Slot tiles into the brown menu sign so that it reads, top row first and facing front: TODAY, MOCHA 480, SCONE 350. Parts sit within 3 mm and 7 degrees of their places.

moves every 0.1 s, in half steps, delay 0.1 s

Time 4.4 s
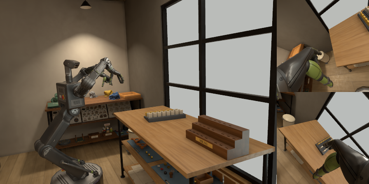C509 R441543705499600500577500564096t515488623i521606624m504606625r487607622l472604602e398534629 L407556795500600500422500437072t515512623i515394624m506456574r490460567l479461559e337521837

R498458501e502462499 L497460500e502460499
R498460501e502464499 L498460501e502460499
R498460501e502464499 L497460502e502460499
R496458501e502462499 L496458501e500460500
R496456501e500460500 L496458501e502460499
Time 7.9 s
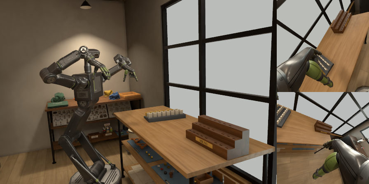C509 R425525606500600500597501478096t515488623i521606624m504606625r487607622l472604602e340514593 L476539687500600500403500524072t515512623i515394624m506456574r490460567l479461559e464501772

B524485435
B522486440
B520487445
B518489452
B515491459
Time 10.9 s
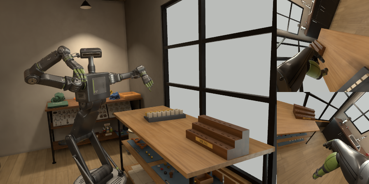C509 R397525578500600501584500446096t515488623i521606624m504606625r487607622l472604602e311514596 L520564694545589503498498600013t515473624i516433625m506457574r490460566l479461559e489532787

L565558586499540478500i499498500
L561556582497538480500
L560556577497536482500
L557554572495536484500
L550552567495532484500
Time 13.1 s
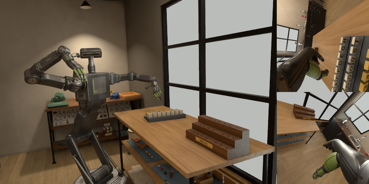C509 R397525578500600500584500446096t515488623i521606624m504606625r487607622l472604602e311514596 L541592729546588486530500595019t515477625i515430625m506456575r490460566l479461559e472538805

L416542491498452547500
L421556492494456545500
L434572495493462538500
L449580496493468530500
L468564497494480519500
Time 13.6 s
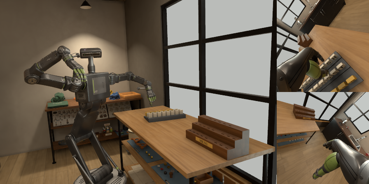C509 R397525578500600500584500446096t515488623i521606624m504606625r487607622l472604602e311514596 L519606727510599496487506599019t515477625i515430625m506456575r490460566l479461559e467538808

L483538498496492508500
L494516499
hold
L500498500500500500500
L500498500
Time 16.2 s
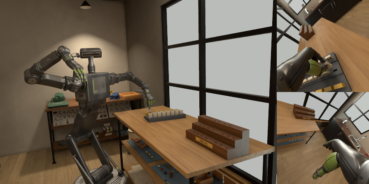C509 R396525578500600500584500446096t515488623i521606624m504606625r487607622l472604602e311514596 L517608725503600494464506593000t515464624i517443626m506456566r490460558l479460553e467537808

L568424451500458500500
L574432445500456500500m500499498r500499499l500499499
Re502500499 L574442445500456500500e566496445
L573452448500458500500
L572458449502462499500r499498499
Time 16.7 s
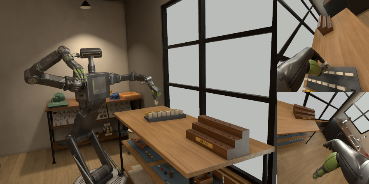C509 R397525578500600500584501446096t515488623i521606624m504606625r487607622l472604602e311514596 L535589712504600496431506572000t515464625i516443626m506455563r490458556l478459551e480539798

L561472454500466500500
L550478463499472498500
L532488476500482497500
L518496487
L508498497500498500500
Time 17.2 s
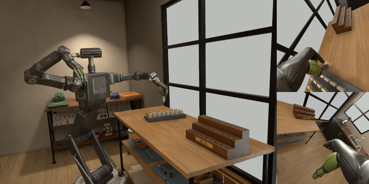C509 R397525578500600500584501446096t515488623i521606624m504606625r487607622l472604602e311514596 L550581700506600497413506549000t515464625i516443626m506455563r490457556l478458551e492537783

hold
hold
hold
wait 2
L497498502
L498498504
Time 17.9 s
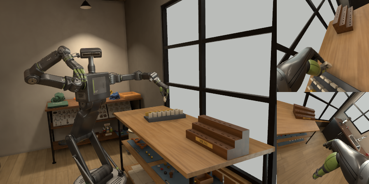C509 R397525578500600500584501446096t515488623i521606624m504606625r487607622l472604602e311514596 L551581699506600497413506549000t515464625i516443626m506455563r490457556l478458551e493537782

hold
hold
hold
B502499500
B506495501
B513491502
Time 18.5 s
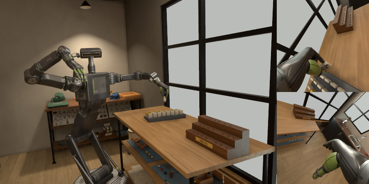C509 R397525578500600500584500446096t515488623i521606624m504606625r487607622l472604602e311514595 L551581700506600497413506549000t515464625i516443626m506455563r490457556l478458551e493537782

B521486503
L501500492 B528481503
B533476504
B539472505
B544469506
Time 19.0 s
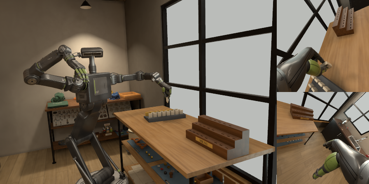C509 R404525564500600500585500447096t515488623i521606624m504606625r487607622l472604602e318514580 L557581688506600497412506548000t515464625i516443626m506455563r490457556l478458551e498537769

B548467507
B551465507
B554463507
B556461507
B557460508
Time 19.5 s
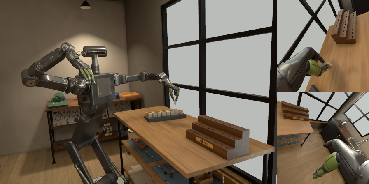C509 R420525534500600500586500449096t515488623i521606624m504606625r487607622l472604602e334514548 L570581661506600497411506545000t515464625i516443626m506455563r490457556l478458551e508537741

B557461508
B555462507
B553463507
B550465507
B547467507
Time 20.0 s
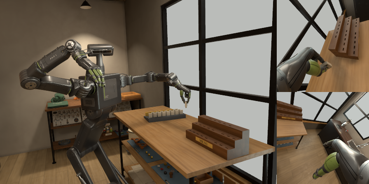C509 R439525499500600501587501451096t515488623i521606624m504606625r487607622l472604602e352514512 L585581631506600498410506543000t515464625i516443626m506455563r490457556l478458551e522537710

B543470506
B537474505
B531478504
B526482503
B519487502
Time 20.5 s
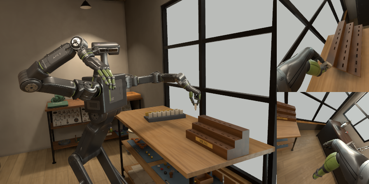C509 R454525475499600501588501453096t515488623i521606624m504606625r487607622l472604602e367514486 L597581610506600498409506541000t515464625i516443626m506455563r490457556l478458551e531537688

B512492502
hold
hold
hold
hold
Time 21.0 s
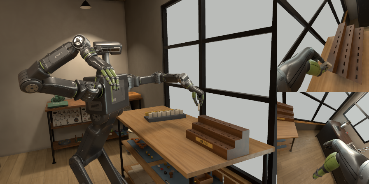C509 R458525470500600501589501454096t515488623i521606624m504606625r487607622l472604602e370514479 L600581605506600498409506540000t515464625i516443626m506455563r490457556l478458551e534537682

hold
hold
hold
hold
hold
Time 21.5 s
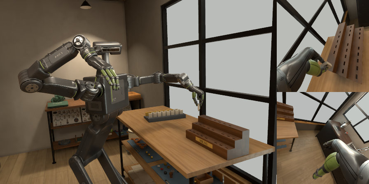C509 R458525469500600501589501454096t515488623i521606624m504606625r487607622l472604602e371514479 L600581605506600498409506540000t515464625i516443626m506455563r490457556l478458551e534537682

L504496495500484500500
L511496484500468500500
L523486468499460498500
L535478454499456498500
L544480442502452499500
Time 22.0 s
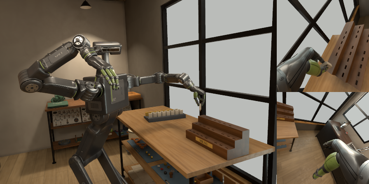C509 R458525470500600500589500454096t515488623i521606624m504606625r487607622l472604602e371514479 L603580602506600498403506521000t515464625i516443626m506455563r490457556l478458551e539537675

L546488438502452499500
L539496446502452499500e534490395
L528506461502454499500e522492409
L516528481500460497500
L505546494500468497500
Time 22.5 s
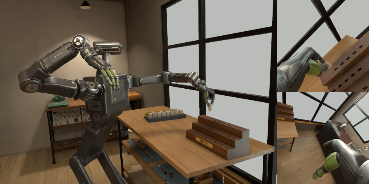C509 R458525469500600500589501454096t515488623i521606624m504606625r487607622l472604602e371514479 L614578587506600502403506476000t515464625i516443626m506455563r490457556l478458551e549534648

L501544502499480498500
L500532503500492500500
L500516503
hold
hold
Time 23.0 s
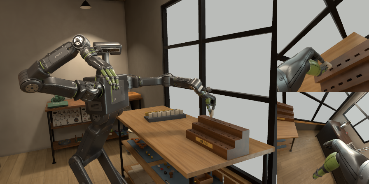C509 R458525470500600500589501454096t515488623i521606624m504606625r487607622l472604602e370514479 L615588585506600503408507461000t515464625i516443626m506455563r490457556l478458551e550539642

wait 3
L500498503500498500500
hold
hold
L498498504
L496502505500502497500
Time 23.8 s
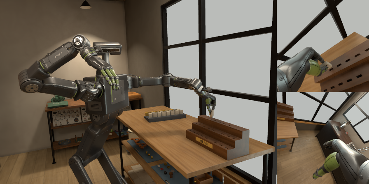C509 R458525470500600500589501454096t515488623i521606624m504606625r487607622l472604602e371514479 L615588585506600503409507460000t515464625i516443626m506455563r490457556l478458551e550539641

L496506505501504494500
L495510504502502493500
L492510503502502493500
L494510502501504494500
L497508502
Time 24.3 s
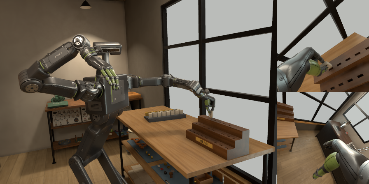C509 R458525470500600500589501454096t515488623i521606624m504606625r487607622l472604602e371514479 L614590586511599504408512462000t515464625i516443626m506455563r490457556l478458551e550540643

L498508504
L498510504
L500498503
hold
hold
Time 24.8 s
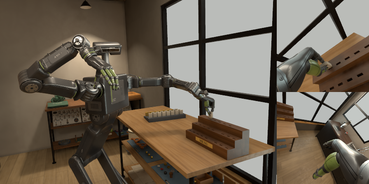C509 R457525470500600500589500454096t515488623i521606624m504606625r487607622l472604602e371514479 L614592586513599504408513463000t515464625i516443626m506455563r490457556l478458551e550541644

hold
Lt503485495
hold
hold
hold
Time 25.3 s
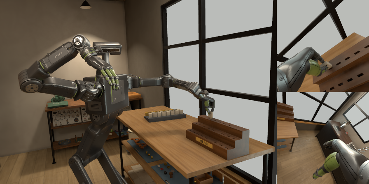C509 R458525470500600500589501454096t515488623i521606624m504606625r487607622l472604602e371514479 L614592586512599504408513463000t516464625i516443626m506455563r490457556l478458551e550541644

L498496501
L500496503498498504500
L500496503494494509500
hold
L498498501497498502500
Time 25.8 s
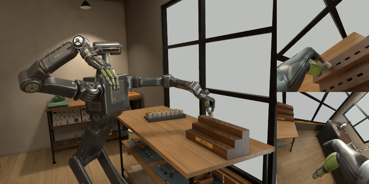C509 R458525470500600500589501454096t515488623i521606624m504606625r487607622l472604602e371514479 L614591586509600503408509461000t516464625i516443626m506455563r490457556l478458551e550541643

L498498501498500501500
hold
hold
L500498503498502501500
L501498502498508504500
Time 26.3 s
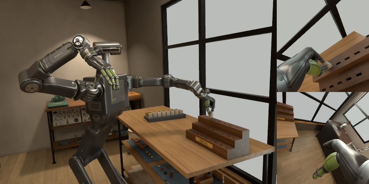C509 R458525470500600500589501454096t515488623i521606624m504606625r487607622l472604602e371514479 L614591586507600501408507461000t516464625i516443626m506455563r490457556l478458551e550541643

L500502503498508504500
L500506503
L500510503498500501500
L500510503
L497510502
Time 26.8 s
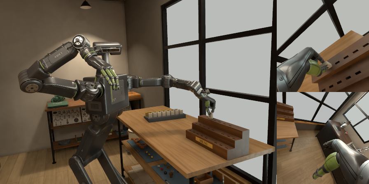C509 R458525470500600500589501454096t515488623i521606624m504606625r487607622l472604602e371514479 L614593586505600500407504464000t516464625i516443626m506455563r490457556l478458551e549542644

L497510502
L500506503
L500498503
hold
hold
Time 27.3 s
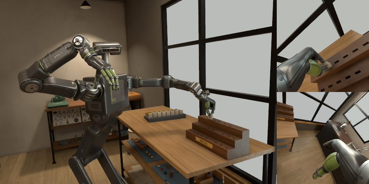C509 R458525470500600500589501454096t515488623i521606624m504606625r487607622l472604602e371514479 L614595586505600500407504464000t516464625i516443626m506455563r490457556l478458551e549543644

hold
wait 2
Lt501487496i502513495
L500498503500502500500t501495498i501506498
Lt500501500i500499500
Lt500503500i500497500
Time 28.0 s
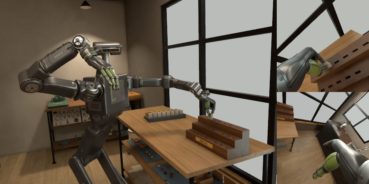C509 R458525469500600501589501454096t515488623i521606624m504606625r487607622l472604602e371514479 L614595586505600500407504465001t516465625i516443626m506455563r490457556l478458551e549542644

Lt500504500i499495500
Lt500504500i499495500m500502503r500502504l500501503
Lt499502500i499497500m500502505
Lt500504500i500495500m500501508r500502507l501502506
L497486502t500507500i500493500r500500504
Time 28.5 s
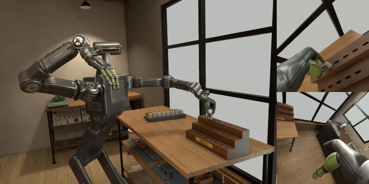C509 R458525470500600500589501454096t515488623i521606624m504606625r487607622l472604602e371514479 L614595586505600500406504465008t516470625i515437626m506457566r490459559l478459553e549542644

L497474502m500500504r500500504l500500503
L495462504500504500500m500500502l500500502
L493456508501510502500m500500502r500500502
L492468516503516500500m500500502r500500502
L492488526503520500500l501500501
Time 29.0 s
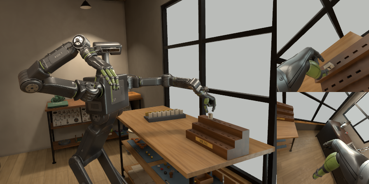C509 R458525469500600501589501454096t515488623i521606624m504606625r487607622l472604602e371514479 L613587587504600500405504468018t515476625i515430626m507457572r490459564l478461558e549540646

L484498539503524500500r500501501
L477500552504528502500m500499501
L469502568504530502500
L461502584504532499500
L451504602504534499500e439494618
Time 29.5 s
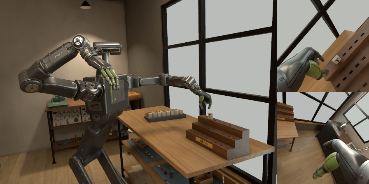C509 R458525470500600501589501454096t515488623i521606624m504606625r487607622l472604602e371514479 L609586599505600503400505492019t515477625i515430626m507456574r490460566l479461559e544539664

L445508616504536502500
L437510630506538501500
L433510640504538499500
L431512644504540499500
L431512644504540499500
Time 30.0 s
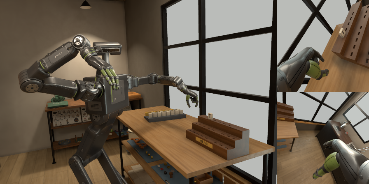C509 R458525470500600501589501454096t515488623i521606624m504606625r487607622l472604602e371514479 L593589632508599507404506527019t515477625i515430626m507456574r490460566l479461559e519539697

L432514639504538499500e362494563
L437514632503536498500e373496540
L442516626503534498500e389500526
L444518625505534496500e406508515
L442518626505536496500e422524506
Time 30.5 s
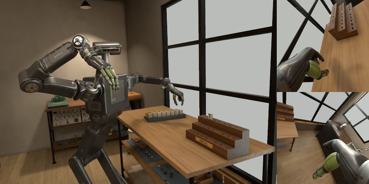C509 R457525470500600500589500454096t515488623i521606624m504606625r487607622l472604602e371514479 L576593670513599507419506559019t515477625i515430626m507456574r490460566l479461559e483537713

L438522634503538498500e431534502
L436526635502538496500e450540497
L438528631504538495500e475540496
L444528619505536496500
L452530603503534498500
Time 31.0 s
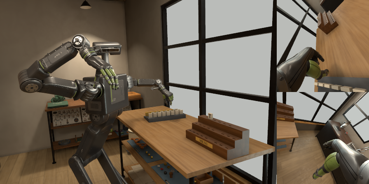C509 R457525470500600500589500454096t515488623i521606624m504606625r487607622l472604602e371514479 L559599707520598505444507583019t515477625i515430626m507456574r490460566l479461559e466547713

L462532589503532498500
L470534573503530498500
L476536555503526498500
L483536538503524498500
L489534526503518498500
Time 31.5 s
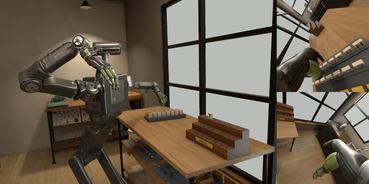C509 R457525470500600500589500454096t515488623i521606624m504606625r487607622l472604602e371514479 L548609730524597500470508595019t515477625i515430626m507456574r490460566l479461559e474552712

L495532516503510500500
L496524508503504500500
L500510503503502500500
hold
hold
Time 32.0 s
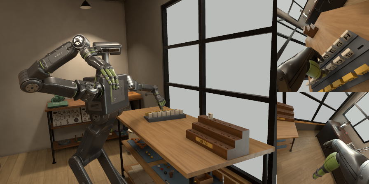C509 R457525470500600500589500454096t515488623i521606624m504606625r487607622l472604602e371514479 L547617735526597499479507597019t515477625i515430626m507456574r490460566l479461559e481554711

L500498497
hold
L502498496
L502500493
hold
hold
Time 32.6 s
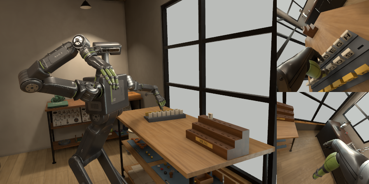C509 R457525470500600500589500454096t515488623i521606624m504606625r487607622l472604602e371514479 L547617735525597499479507598019t515477625i515430626m507456574r490460566l479461559e481554711

hold
L502512499t500494500i500506500
L500528500
L502530499t499494500i500507500
L502526499t499495500i500507500
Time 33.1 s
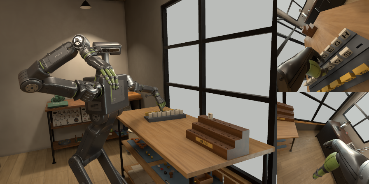C509 R457525470500600500589500454096t515488623i521606624m504606625r487607622l472604602e371514479 L547621735525597499479507598011t516472625i515435626m507456574r490460566l479461559e482556711

L500516497t500495500i501507500
L500506497t500495500i501507500
Lt500495500i501507500
Lt500499499
Lt501493498i501507497m500500499
